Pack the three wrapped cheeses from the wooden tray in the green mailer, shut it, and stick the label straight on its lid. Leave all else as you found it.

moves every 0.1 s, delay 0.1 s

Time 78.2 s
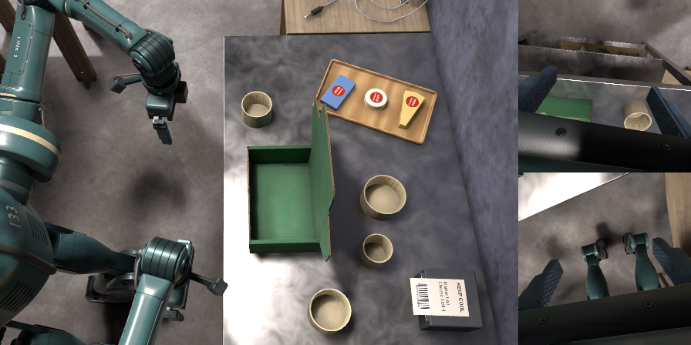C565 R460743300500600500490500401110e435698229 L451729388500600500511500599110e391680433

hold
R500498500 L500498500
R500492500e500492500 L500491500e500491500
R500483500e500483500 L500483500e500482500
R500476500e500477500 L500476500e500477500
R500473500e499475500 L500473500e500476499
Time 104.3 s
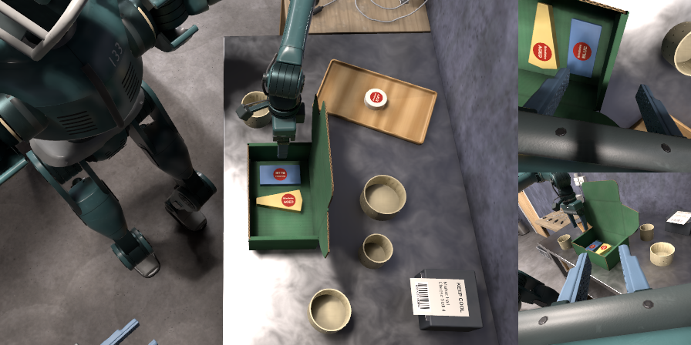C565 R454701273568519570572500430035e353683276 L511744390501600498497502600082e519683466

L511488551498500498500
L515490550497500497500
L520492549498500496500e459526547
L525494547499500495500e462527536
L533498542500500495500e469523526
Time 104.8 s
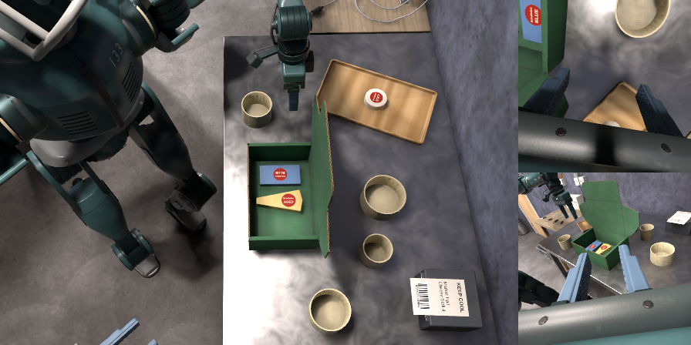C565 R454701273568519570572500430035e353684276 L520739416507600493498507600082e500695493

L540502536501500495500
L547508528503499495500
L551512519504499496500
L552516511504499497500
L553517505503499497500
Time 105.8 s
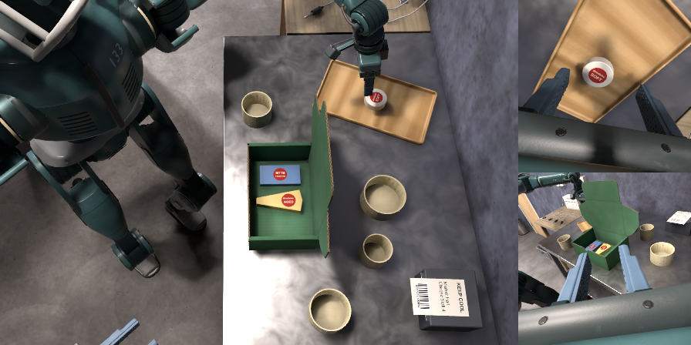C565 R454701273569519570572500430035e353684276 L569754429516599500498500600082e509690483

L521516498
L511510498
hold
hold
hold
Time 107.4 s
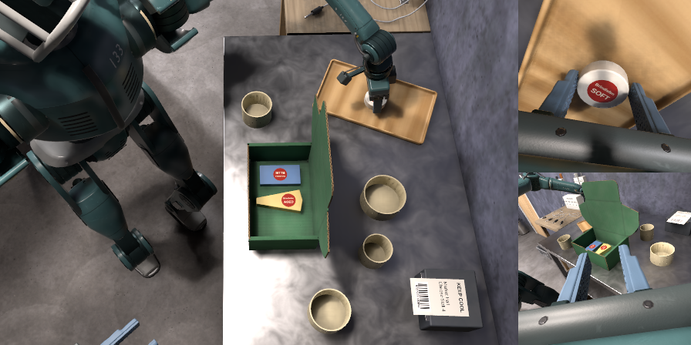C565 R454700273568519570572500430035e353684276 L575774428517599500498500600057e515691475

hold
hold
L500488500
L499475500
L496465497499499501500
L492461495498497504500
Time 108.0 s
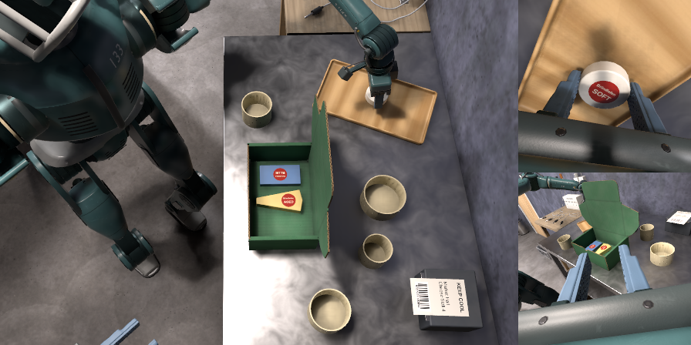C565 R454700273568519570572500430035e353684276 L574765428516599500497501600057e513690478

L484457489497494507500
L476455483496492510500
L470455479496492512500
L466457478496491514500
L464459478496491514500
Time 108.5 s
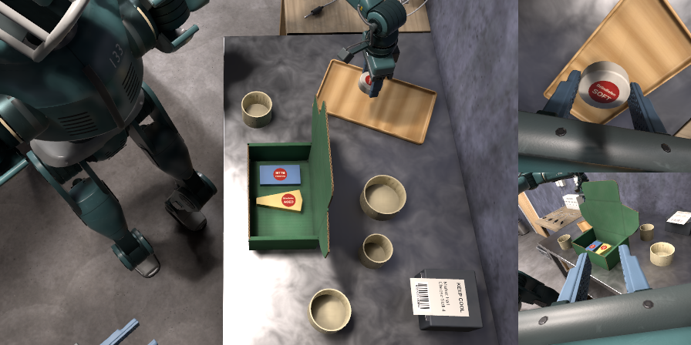C565 R454701273568519570572500430035e353684276 L561742419499600495483505598057e512687479

L462461478497491513500
L459462478498491512500
L458463479499491511500e501491497
L456464480499491510500e499490500
L455467481499491508500
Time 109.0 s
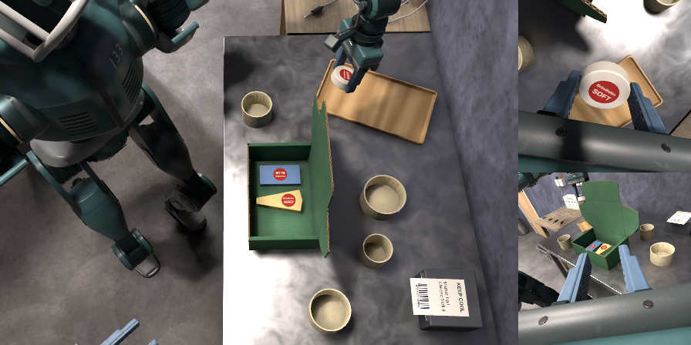C565 R454700273568519570572500430035e353683276 L540722409481598489466504594057e513683478

L454471480500490507500
L453474478500490506500
L453479474501489504500
L454485469502489503500
L458495463503488503500e509481478
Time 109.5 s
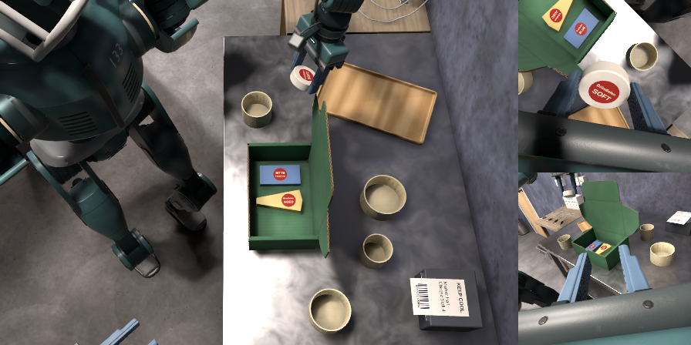C565 R454700273568519570572500430035e353683276 L516709397476596487449499586057e514679474

L464504457504487503500e511477471
L472512453505487501500
L478518451506487500500
L484524451508486498500
L489526450509485497500
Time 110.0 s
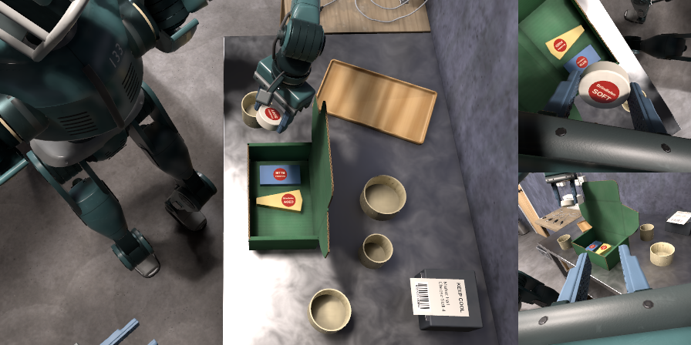C565 R454700273568519570572500430035e353683276 L501716373479597493430490571057e520668452

L495529451510484494500e503483436
L499531452511483492500
L503534455511482489500
L505537458510482488500
L506540464509484488500
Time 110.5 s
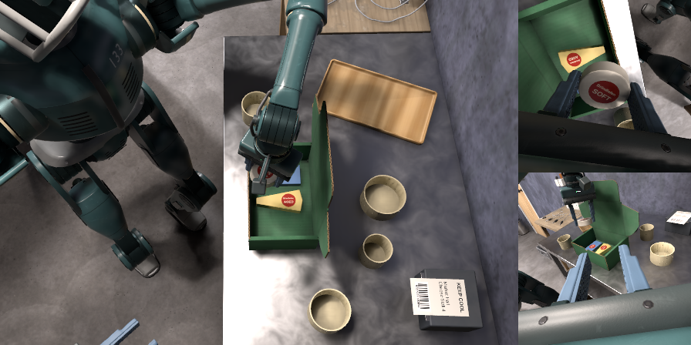C565 R454701273569519570572500430035e353684276 L501732350495600508410491544057e519662417

L507540471507487489500
L506535482505491492500
L504528491502495495500
L502516496500498498500
hold
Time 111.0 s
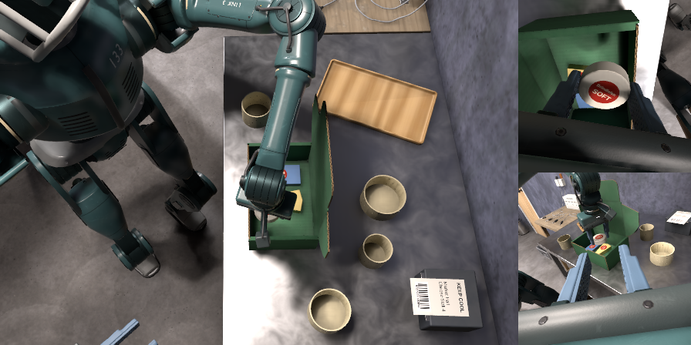C565 R454701273568519570572500430035e353684276 L503748341505598517405500530057e515668401

hold
hold
L505512499e500505496
L509526497500499500500e500512492
L509538498
L506542499
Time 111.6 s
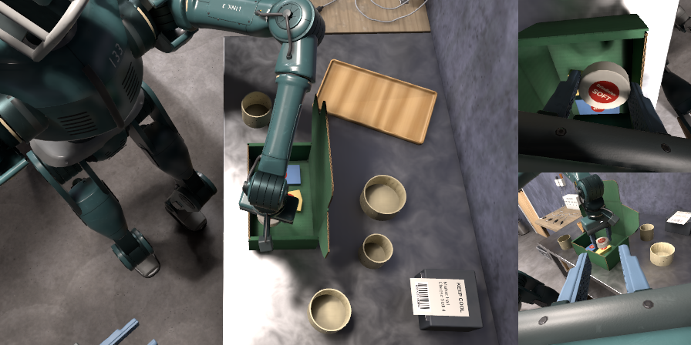C565 R454701273568519570572500430035e353684276 L505755340505599516404500529057e515673399

L502539500
L501533500
L501525499
L500518500500500500509
L500510500
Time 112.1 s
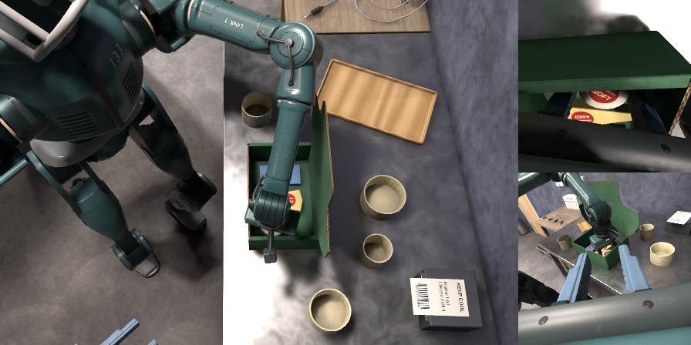C565 R454701273568519570572500430035e353684276 L506773340505599517404500529058e515682395

hold
hold
hold
hold
L500487500
L500474500
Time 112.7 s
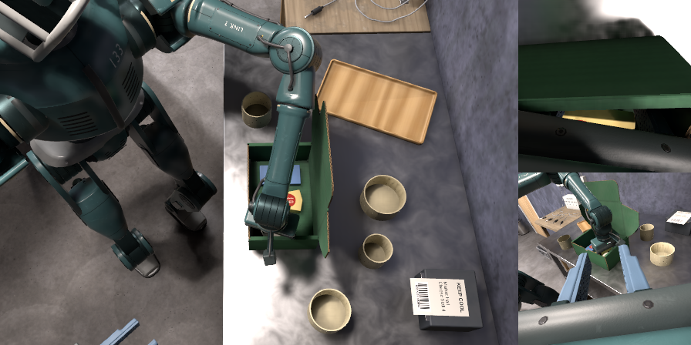C565 R454701273568519570572500430035e353684276 L506772340505598517404500529066e515682396

L499461500
L497453501500500500460e499472510
L496448501498501500460e499469514
L496446503496502501460e500470519
L496446507493504503460
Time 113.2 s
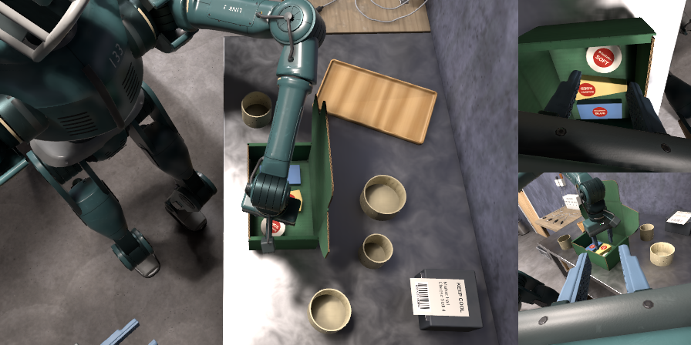C565 R454701273568519570572500430035e353684276 L505748341505599513405501530047e515667403

L496447511490505504460
L497449515487506504462
L500449517485507504500
L504450519484508505500
L509451520484508505500e503499555
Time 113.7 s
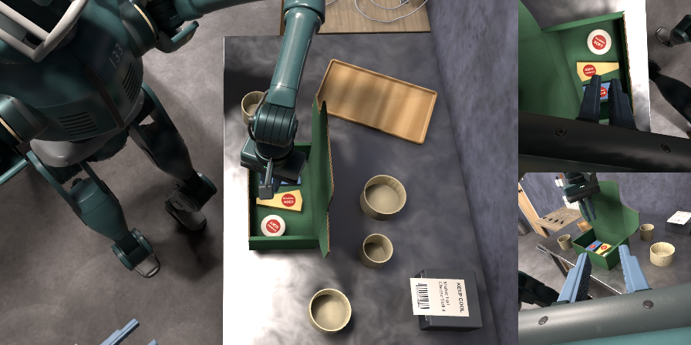C565 R454701273568519570572500430035e353684276 L504720348497599488409502541002e519660428

L515454521484509505500e501505553
L520455521484509505500e500511549
L526459520484509506500e499515542
L532462520484509506500
L537467519485510506500
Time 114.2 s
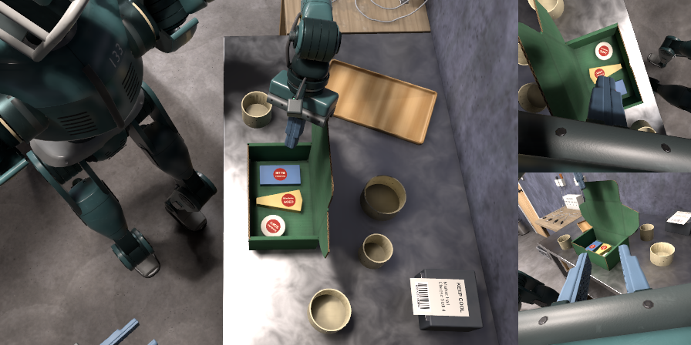C565 R454701273568519570572500430035e353684276 L516697359483590461416508554000e519665453

L541474518485511507500
L544485516484512509500
L545499516483513510500
L539517516482513509500
L530532516482512509500
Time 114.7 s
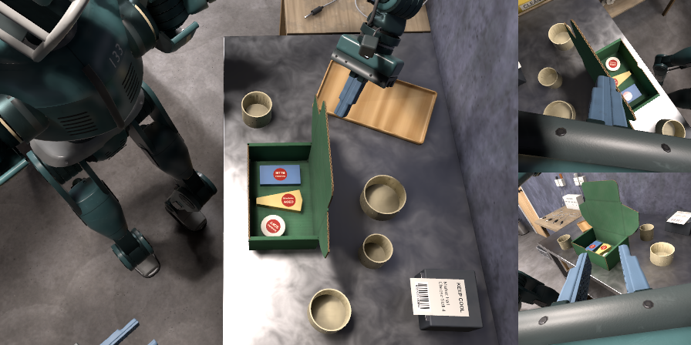C565 R454701273569519570572500430035e353684276 L538692368458570443428513568000e521676459

L520541516483510508500
L512546515485509507500e501522506
L507549513486508506500e500519504
L504551512488506506500
L503549510490505505500
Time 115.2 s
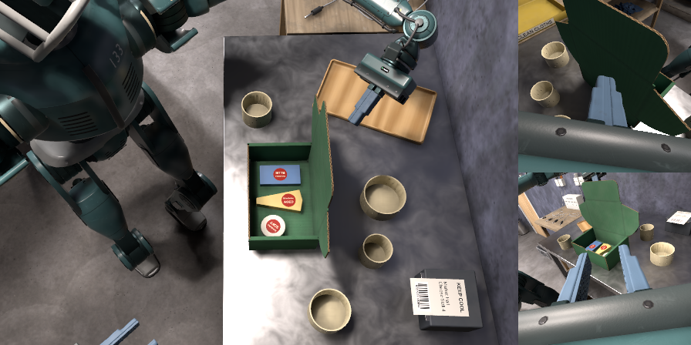C565 R454701273569519570572500430035e353684276 L544717375440545434437523574000e521689461

L501545507493504503500
L500536503495503502500
L499527501
L500515501
hold
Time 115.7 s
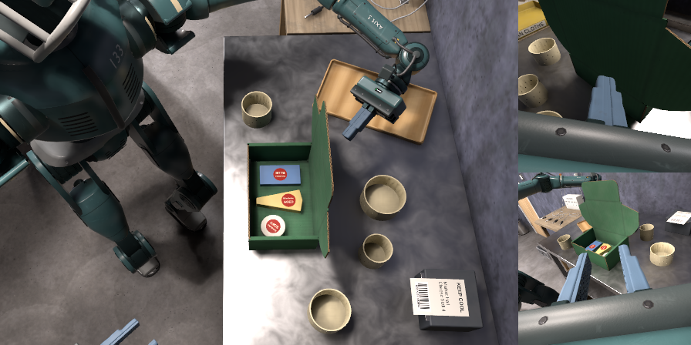C565 R454700273568519570572500430035e353684276 L545733378435537433439527574000e522696459

L500500500
L499499499500500500500
hold
L500500500 B501498506
B503494516
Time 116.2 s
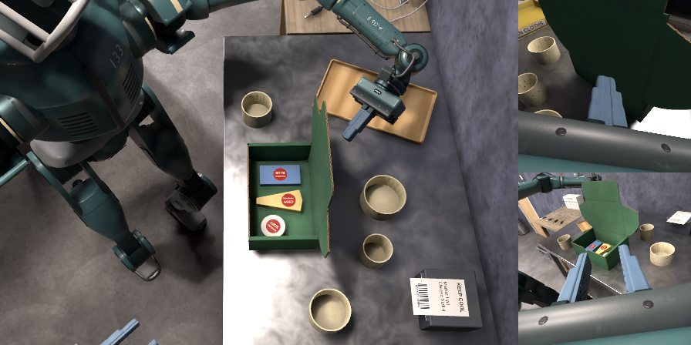C565 R454700273568519571572500431035e354684276 L545733378436537433438527574000e522696459

B505489528
B508484539
B510480549
B512477558
B513475566
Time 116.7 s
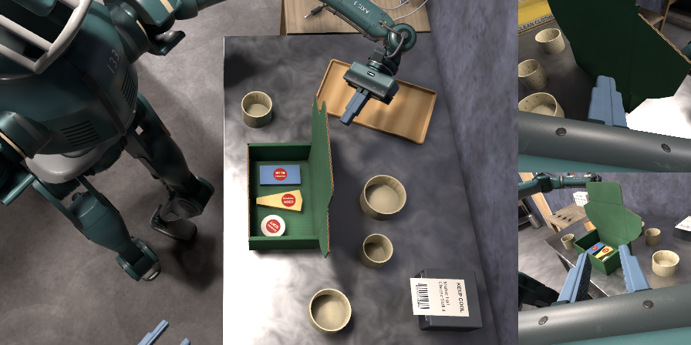C565 R471700273557519580582500442035e371684261 L544733391447537424428527564000e509696468

B515472572
B516471576
B516470579
B516469580
L500500501 B516469580
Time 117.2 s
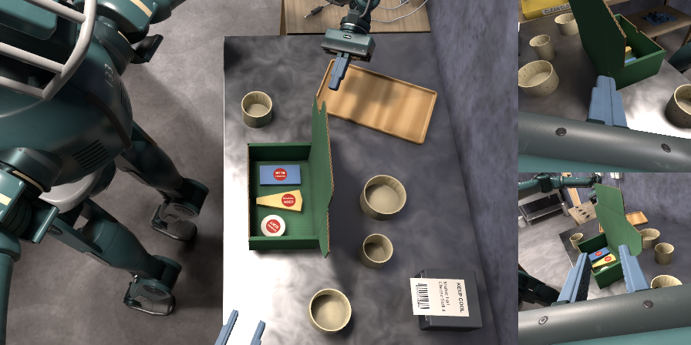C565 R500700281532519593595500468035e408684241 L538734415470537412413527541000e483696478

B516470577
B515472572
B514475567
B512478559
B510480551
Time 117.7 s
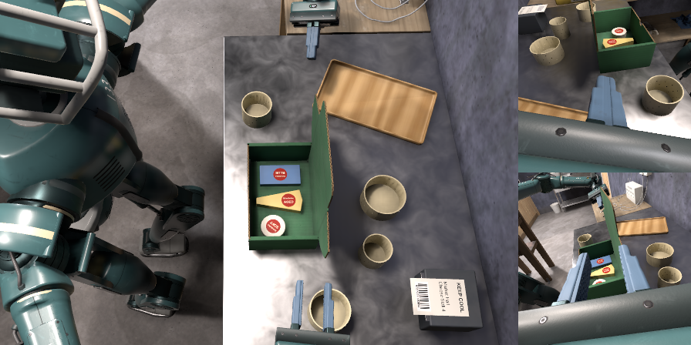C565 R524701295507519598600500493035e445684233 L526733434494537407405527517000e457696481

B508484540
B506488530
B503493518
hold
hold
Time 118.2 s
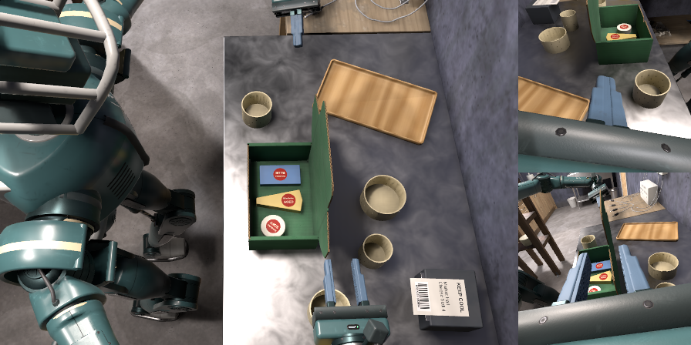C565 R532701302497519598600500503035e460684232 L521733440503537407404527508000e447696481

hold
hold
R500501501 L500500498
R499502509 L499497490
R497505519 L499495480500499499500
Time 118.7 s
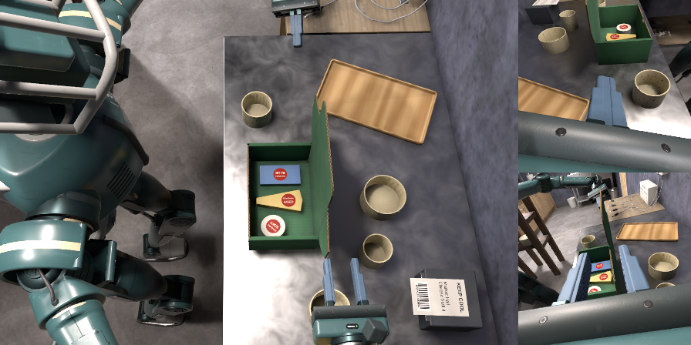C565 R532701303498519598600500502035e459684232 L521733438502537407404527508000e447696481

R496507528 L499497468
R496508532 L499499459501500499500
R497508533 L499501456
R497508531 L500501459500501501500
R497506526 L501503468
